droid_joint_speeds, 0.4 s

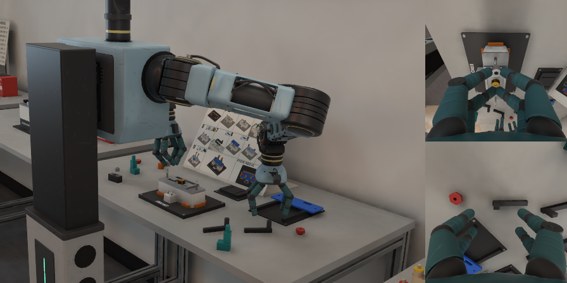R joints 76 60 -104 115 -109 70 96, 394 -232 882, 0 0 -100, -80 60 0, 70, tips 19 -43 131, 19 43 131, -19 43 131, -19 -43 131. L joints 84 60 -107 133 -105 65 75, 333 137 940, 1 -20 -98, 100 1 0, 10, tips 19 13 130, 19 -13 130, -19 -5 128, -19 6 128. Torso joints 771. Base. Camera -663 -1141 1422, 66 71 -25, 74 -67 4

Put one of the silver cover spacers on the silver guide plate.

[0.00, 0.00, 0.00, 0.00, 0.00, 0.00, 0.00, 0.37, 0.000, 0.000, 0.000, 0.000, 0.000, 0.000, 0.000, 0.000, 0.000, 0.000, 0.000, 0.000, 0.00, 0.00, 0.00, 0.00, 0.00, 0.00, 0.00, 1.00, 0.000, 0.018, 0.008, 0.000, -0.030, 0.018, 0.000, -0.028, 0.016, 0.000, 0.028, 0.016, 0.000, 0.000, 0.000, 0.000]
